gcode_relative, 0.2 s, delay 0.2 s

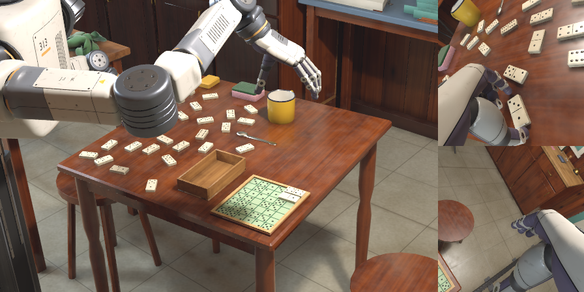R 625 17 374, 0 0 -100, 100 0 0, 96, tips 15 -12 123, 21 106 124, 4 106 125, -13 107 122, -28 104 102. L 136 525 19, 2 0 -100, -100 -6 -2, 38, tips 15 -11 125, 15 -83 125, 6 -43 74, -10 -40 66, -22 -39 59. Base. Camera 687 -1289 983, -14 86 -49, 99 13 -5

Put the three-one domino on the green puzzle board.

T2 G91 G1 X0.2 Y0.1 Z-0.5 A0.0 B0.0 C0.0 S27.6
T2 M100 (thumb) 0.0 -1.4 0.0
T2 M100 (index) 0.0 2.4 0.0
